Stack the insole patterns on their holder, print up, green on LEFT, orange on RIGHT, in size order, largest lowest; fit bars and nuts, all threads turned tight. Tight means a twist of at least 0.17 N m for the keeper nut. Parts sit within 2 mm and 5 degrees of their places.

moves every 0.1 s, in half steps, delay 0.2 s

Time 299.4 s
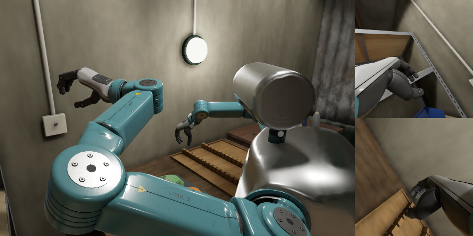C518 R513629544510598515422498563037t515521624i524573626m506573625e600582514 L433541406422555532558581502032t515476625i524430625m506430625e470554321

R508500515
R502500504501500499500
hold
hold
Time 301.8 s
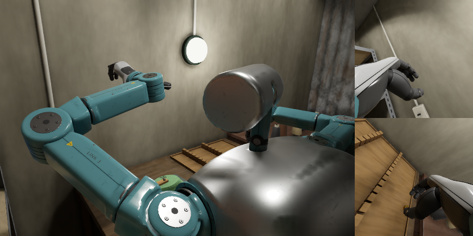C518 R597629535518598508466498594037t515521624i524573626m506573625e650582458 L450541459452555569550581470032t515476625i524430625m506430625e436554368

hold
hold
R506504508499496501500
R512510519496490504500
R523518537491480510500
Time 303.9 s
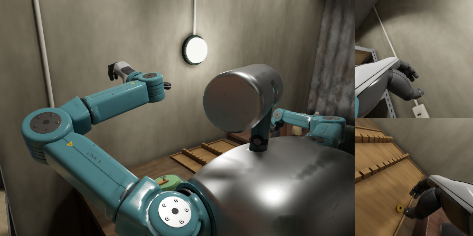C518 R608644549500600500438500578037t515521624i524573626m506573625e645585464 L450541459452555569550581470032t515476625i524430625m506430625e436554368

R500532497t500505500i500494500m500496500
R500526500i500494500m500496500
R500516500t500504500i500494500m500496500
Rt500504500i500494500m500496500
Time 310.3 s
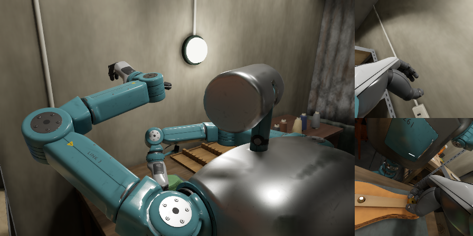C518 R488640432501600501496501400015t516531624i525559625m506564625e554587469 L450541459452555569550581470032t515476625i524430625m506430625e436554368

R494500500497602503500e561444530
R494500500497586503500
R495500503499578501500
R496500502499572501500
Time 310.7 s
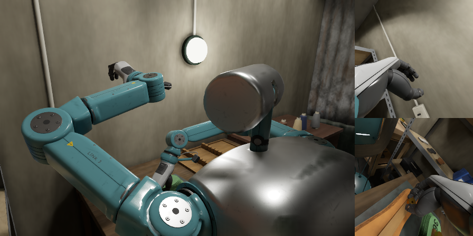C518 R488640431500600501429501430015t516531624i524558625m506562624e568577476 L450541459452554569550581470032t515476625i524430625m506430625e436554368

R496500502500568500500e505464497
R496500502500566500500e500518503
R496500502500572500500e496562507
R495500503500592500500e477578499
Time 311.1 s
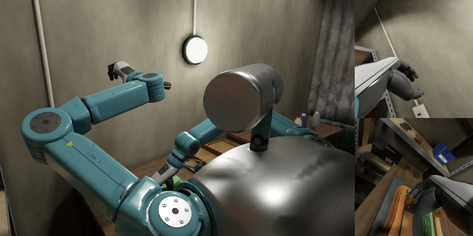C518 R488640431501600500404501474015t516530624i524558625m506562624e569571476 L450541459452555569550581470032t515476625i524430625m506430625e435554368

R495500503501612501500
R493500505501620501500
R493500505501620501500e412510449
R496500504503620500500e408502438
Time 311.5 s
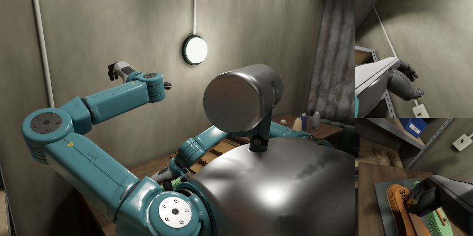C518 R487640431501600499412501547015t516530625i524557625m506562624e560582473 L450541459452555569550581470032t515476625i524430625m506430625e436554368

R498500506503620500500e414498432
R498500506501618499500e422502428
R499498504503604497500
R500494503503562497500t501517495i499495498m500495498e467504465
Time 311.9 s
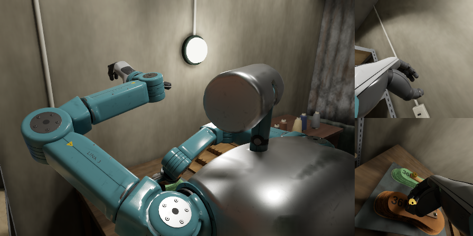C518 R486640432499600499479501598014t514529625i524556625m506561624e542583460 L450541459452555569550581470032t515476625i524430625m506430625e436554368

R499492501
hold
Rt503517495m500494498
R501496501
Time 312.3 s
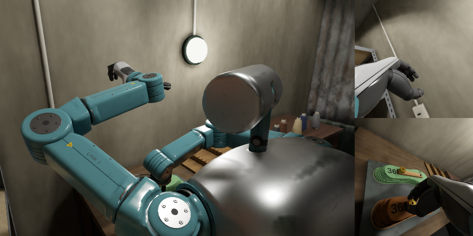C518 R486639432500600500507500600014t513530624i524556624m506562625e538584455 L450541459452555569550581470032t515476625i524430625m506430625e436554368

hold
R501498501t502511497i499497499m500495498
R504502498500498500500t500503500i500499500m500499500
R507504498500494500500t500499500i500501500m500501500
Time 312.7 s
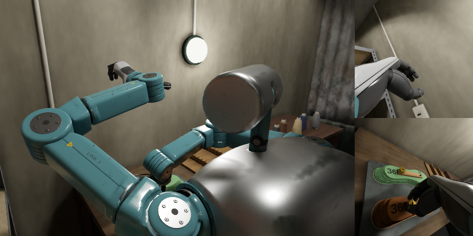C518 R486639432500600500507500600014t514530624i524556624m506563625e538584455 L450541459452555569550581470032t515476625i524430625m506430625e436554368

R507504498499492499500t499499500i500501500m500502500
R504502498500490497500t499498500i500502500m500502500
R501502499500490497500t499498500m500503500
R501502499500478500500t500495500i500508500m500504500
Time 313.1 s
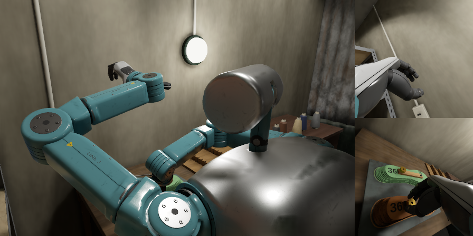C518 R487639432500600500502500600019t514527625i525559625m506565625e539584456 L450541459452555569550581470032t515476625i524430625m506430625e436554368

R500500500499440501500t501497500i500509500m500503500
R500500500499404501500t501499500i499509500e554470551
R500498500500388500500i499503500
R501500499500386500500
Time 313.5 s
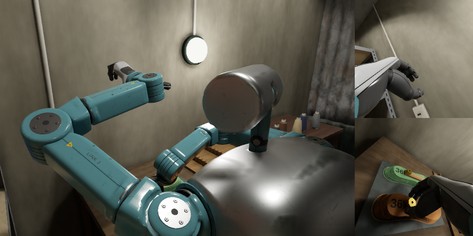C518 R487640432500600500462500592029t514524625i524568625m506568625e545580462 L450541459452555569550581470032t515476625i524430625m506430625e435554368

R500500500499386499500e587486558
R500500500497386500500t501501500
R500498500499394501500e576488538
R501500501499402501500e549476520
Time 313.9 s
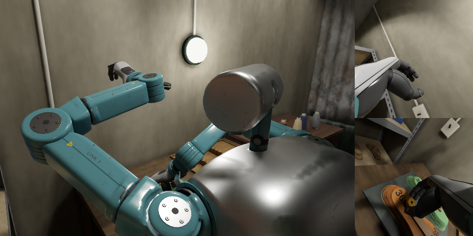C518 R487640432501600500406501533028t514525625i524568625m506568625e562577473 L450541459452555569550581470032t515476625i524430625m506430625e435554368

R499498501497412500500
R497498500497422500500
R497498500497428503500
R497498500499428501500e497548503
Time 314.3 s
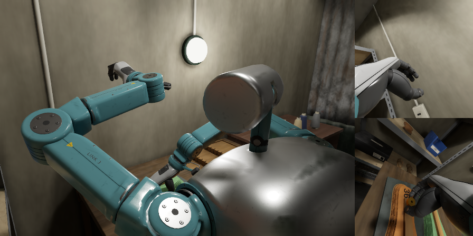C518 R487640432501600501405501469028t515525625i524568625m506568625e569573476 L450541459452555569550581470032t515476625i524430625m506430625e435554368

R497498500499422501500e490588499
R500502500500416500500e475588489
R501504501500406500500
R500500500500394500500
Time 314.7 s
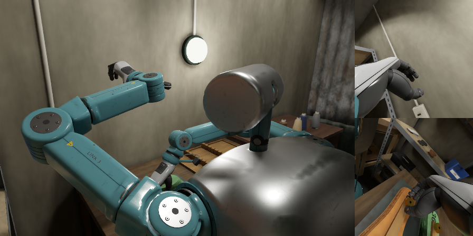C518 R487639432500600500436500423028t515525625i524568625m506568625e567587476 L450541459452555569550581470032t515476625i524430625m506430625e436554368

R499500499500388500500
R499500499501386501500t500503500m500498500
R500500500501384501500t500507500i500496501m500495500e403484425
R500500500503386500500m500495500
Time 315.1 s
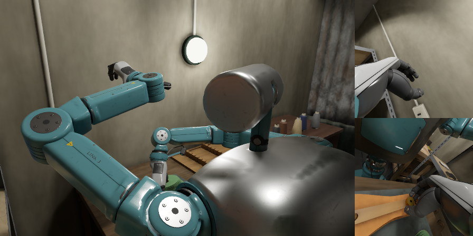C518 R487640432499600499511499401027t515526625i524568625m506568625e550593466 L450541459452555569550581470032t515476625i524430625m506430625e436554368

R500498500503418500500t500506500i500495500m500495500
R500498500504458498500t500500499i500493499m500495500
R500500503504488498500i500498499m500495500
R500500500503508500500t500505498i500498499m500499499
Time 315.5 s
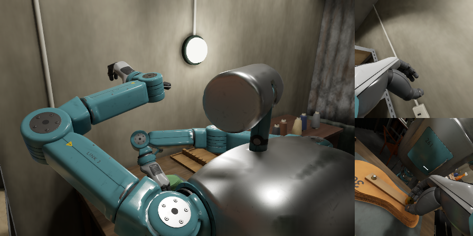C518 R487639431500600498564499424019t516529625i524564626m506562626e537590454 L450541459452555569550581470032t515476625i524430625m506430625e436554368

R499502501503548500500t500513497i499496498m500498498e532502536
R500502503503588500500t501516496i499493498m500496497
R500500503503610500500t501515496
R501498501500618500500t504515496i499492498m500495498e595506576
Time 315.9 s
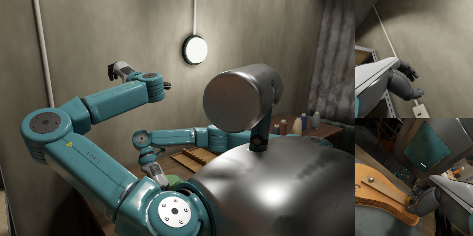C518 R487640432500600500537500407015t514532624i524564625m506561625e544591460 L450541459452555569550581470032t515476625i524430625m506430625e435554368

R500500500500620500500t505516496i498491498m499494498
R501500499499618501500t505517495
R501498499499606501500t505517495e570462538
R500498497497590500500e548444524
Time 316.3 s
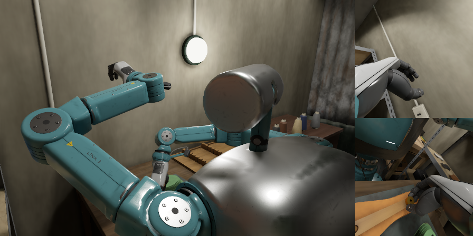C518 R487640432501600501453502412014t513532624i524563626m506559624e563590474 L450541459452555569550581470032t515476625i524430625m506430625e435554368

R500500497499582501500
R501500496499580501500e520470507
R500500494499578501500e510516504
R498500496499580501500e496536499
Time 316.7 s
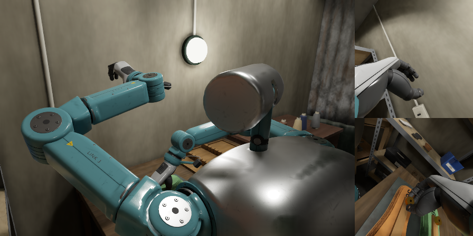C518 R487640432501600500410501456014t513531625i524563626m506559624e571581477 L450541459452555569550581470032t515476625i524430625m506430625e436554368

R498500496500590500500t507518494
R497500495501600501500
R497500495501608501500
R494500495501614501500
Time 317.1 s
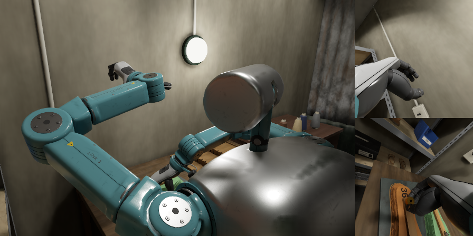C518 R488640432501600500402501520014t513531624i524562626m506559624e567586476 L450541459452555569550581470032t515476625i524430625m506430625e436554368

R494498495503616500500e403508441
R494498495503618500500e402472432
R493498496503618500500e409460425
R491498498503616500500t508517495m500496498e425484428
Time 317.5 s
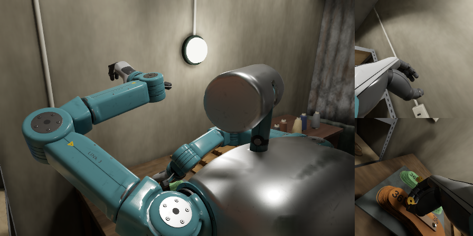C518 R488640432501600499450502586015t513531624i524562626m506559624e549586465 L450541459452555569550581470032t515476625i524430625m506430625e436554368

R493498499504586501500t504508498i499497499m500498499e450504448
R493498499503544503500t500499500i500501500m500499500
R493498499501516501500m500501500
Rt501498500i500502500
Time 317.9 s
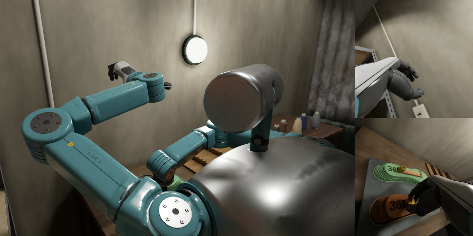C518 R488640432500600500508500600017t512530624i523563626m505561625e538585455 L450541459452555569550581470032t515476625i524430625m506430625e436554368

Ri500502500m500501499
Rt501497500i500504500m500502499
Rt502495500i500504500m500505500
Rt502497500m501506500
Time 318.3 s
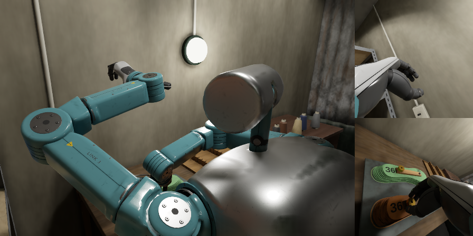C518 R487639432500600500510500599022t513528625i523566626m505564625e538585455 L450541459452555569550581470032t515476625i524430625m506430625e435554368

R500500500500496500500
R499500501500462500500m501501500e517482520
R500502503500416500500t501501500
R501502501500390500500e563466561
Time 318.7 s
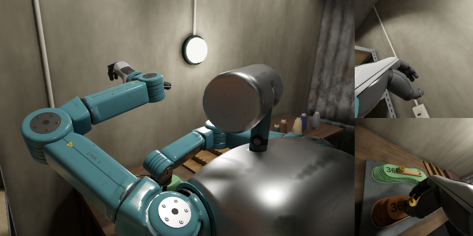C518 R487639431500600500499500600029t515525625i523569626m506569625e539584456 L450541459452555569550581470032t515476625i524430625m506430625e435554368

R503500500499382501500
R500498500499382501500e586478563
R500500500499382501500
R500500500499384501500
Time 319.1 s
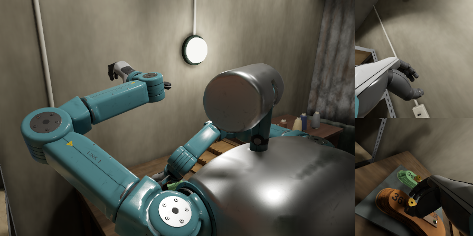C518 R487640432500600500425500566028t515525625i523569626m507568625e554578469 L450541459452555569550581470032t515476625i524430625m506430625e435554368

R501500501499386499500e571482534
R500500503497400500500e546466517
R497498503497418503500
R497498503499428501500
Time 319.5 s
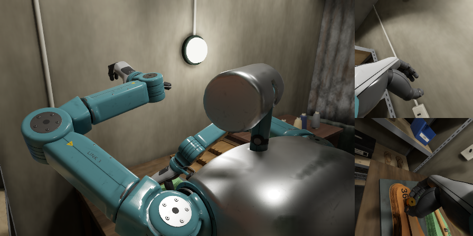C518 R487640431501600501400501491028t515525625i523569626m507568625e568574476 L450541459452555569550581470032t515476625i524430625m506430625e435554368

R497498500499430501500
R497498500499430501500e496562504
R500500500500428500500e489596501
R501502501500422500500e474596487
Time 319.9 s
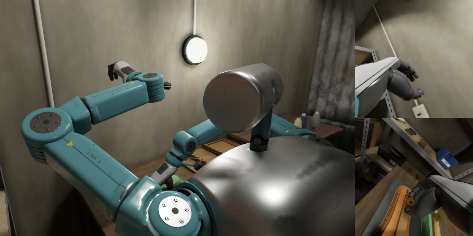C518 R487639431500600500418500442029t515525625i523569626m507568625e569578477 L450541459452555569550581470032t515476625i524430625m506430625e436554368

R500502500500404500500
R500502500500390500500
R499500499500382500500
R499500499500380500500t500504500i500496500m500497501
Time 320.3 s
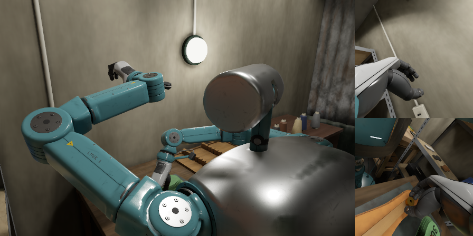C518 R487640432500600500473500404028t515525625i523569626m507568625e559593471 L450541459452555569550581470032t515476625i524430625m506430625e436554368

R500500497501380501500t500506500i500494500m500496501e400470422
R500500500503392500500i500494500m500495500
R499498501503430500500t499500500i500494500m500494500e447474445
R500500500503468500500i500499499m500494499
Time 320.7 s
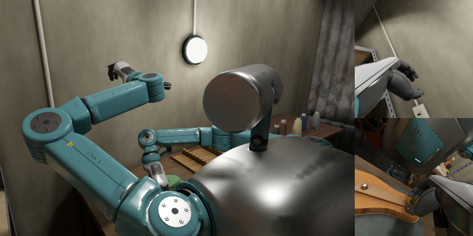C518 R487640431500600498554499416021t516528625i524564626m507565626e540590457 L450541459452555569550581470032t515476625i524430625m506430625e436554368

R500500503504494501500m500494499
R499502504503518500500m500494500
R499500504503560500500t501506499i500497500m500498500
R500502503503598500500t501512497i499493499m499496497
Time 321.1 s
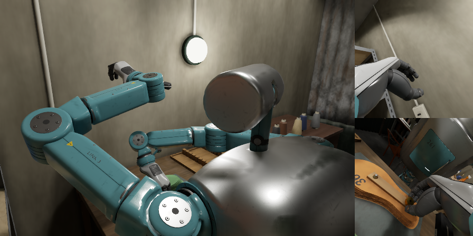C518 R487640431500600499561499421019t515528625i524564625m507560626e538588454 L450541459452555569550581470032t515476625i524430625m506430625e436554368

R502500504501616499500t502517495i499491498m499493496
R500500503499618499500i499491497m499493496e596506572
R501500501500618500500
R503498500500616500500t504515496i498490497
